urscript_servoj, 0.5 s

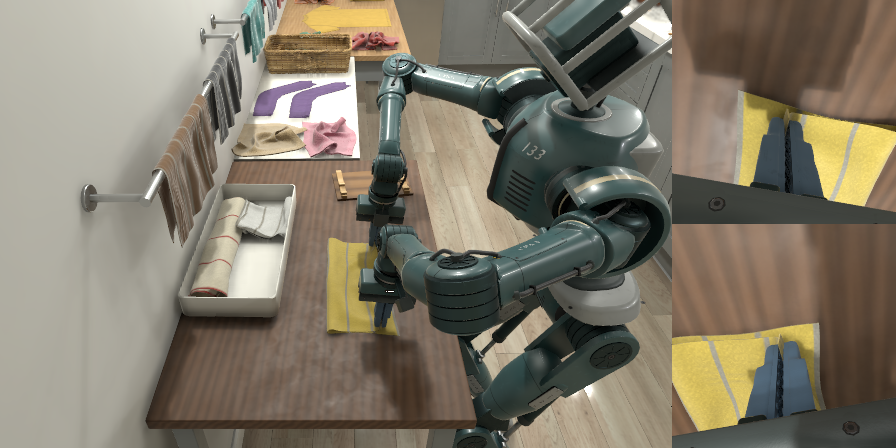R joints 94 38 -115 121 -106 69 -3, 378 -130 25, 12 0 -99, -99 0 -12, 2. L joints 100 35 -121 120 -103 64 -3, 380 130 26, 11 1 -99, 99 -1 11, 2. Torso joints 356. Base. Camera 459 842 819, 1 -80 -61, -100 0 -2
servoj([1.6448, 0.6628, -2.0069, 2.1135, -1.8518, 1.1979, -0.0560]) # right
rq_move(249) # right
servoj([1.7412, 0.6172, -2.1135, 2.1010, -1.7992, 1.1178, -0.0527]) # left
rq_move(250) # left
set_torso([0.356])
set_base([0.000, 0.000, 0.0000])

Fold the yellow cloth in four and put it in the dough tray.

servoj([1.6523, 0.6692, -2.0002, 2.1276, -1.8354, 1.2056, -0.0557]) # right
rq_move(212) # right
servoj([1.7511, 0.6273, -2.1108, 2.1361, -1.8036, 1.1291, -0.0299]) # left
rq_move(213) # left
